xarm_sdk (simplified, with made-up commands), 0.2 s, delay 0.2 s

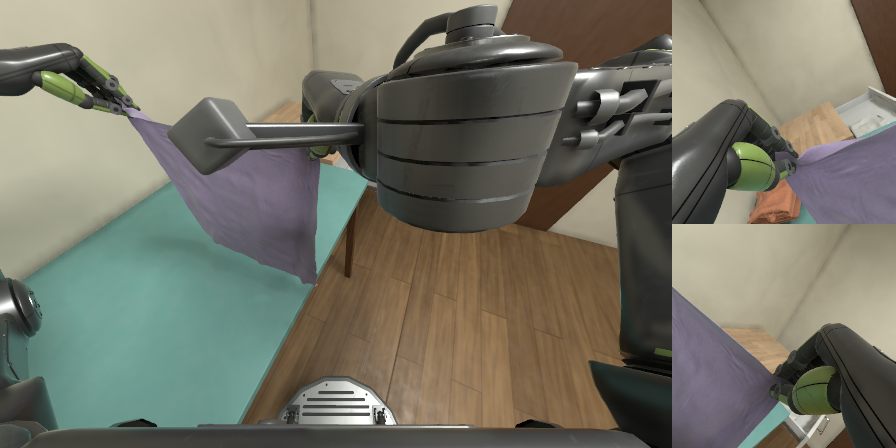R 373 33 1210, 49 27 -83, 82 16 54, 0, tips 16 42 125, 21 53 126, 4 48 126, -12 47 122, -27 49 109. L 512 368 1207, 44 -34 -83, -80 28 -54, 0, tips 13 -43 124, 21 -52 126, 3 -50 127, -13 -47 122, -28 -49 110. Base. Head 0 48. Camera 101 2 1364, 67 0 -74, 0 -100 0
right.set_servo_cartesian([373.3, 33.3, 1210.2, 146.7, -8.2, 106.2])
right.set_gripper_position(0)
right.move_thumb(15.7, 42.0, 124.8)
right.move_index(21.4, 53.1, 126.4)
right.move_middle(3.9, 47.8, 125.6)
right.move_ring(-12.3, 47.0, 121.6)
right.move_little(-27.4, 49.0, 109.0)
left.set_servo_cartesian([511.6, 368.0, 1207.3, -147.2, -8.5, -114.5])
left.set_gripper_position(0)
left.move_thumb(13.5, -43.3, 124.2)
left.move_index(21.0, -51.9, 126.0)
left.move_middle(3.1, -49.8, 127.2)
left.move_ring(-12.9, -47.1, 122.0)
left.move_little(-27.9, -49.1, 109.5)
base.move(0.0, 0.0, 0.0)
head.move(0.1, 47.9)

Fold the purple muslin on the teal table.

right.set_servo_cartesian([375.8, 32.6, 1179.1, 146.8, -8.3, 106.3])
right.move_thumb(16.9, 61.4, 117.1)
right.move_index(19.5, 40.0, 120.8)
right.move_middle(4.3, 42.7, 122.8)
right.move_ring(-12.3, 47.4, 121.5)
right.move_little(-27.0, 48.7, 108.7)
left.set_servo_cartesian([513.9, 367.7, 1175.3, -147.3, -8.5, -114.5])
left.move_thumb(16.7, -60.9, 117.2)
left.move_index(19.7, -39.1, 120.9)
left.move_middle(4.4, -42.5, 123.0)
left.move_ring(-12.9, -47.4, 121.6)
left.move_little(-27.7, -49.4, 109.5)
base.move(0.1, 0.2, 0.0)
